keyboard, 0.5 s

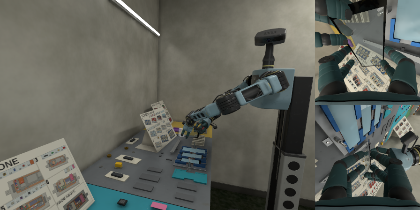R 305 374 1237, -73 53 -43, -20 -77 -61, 12, tips 19 -14 131, 19 14 131, -19 14 131, -19 -14 131. L 226 383 1242, -2 67 74, -45 66 -60, 71, tips 19 44 131, 19 -44 131, -19 -40 131, -19 41 131. Base. Camera 521, 0 15 99, 100 -2 0

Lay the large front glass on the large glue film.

R> d19 r16 w11 x1 L> x15
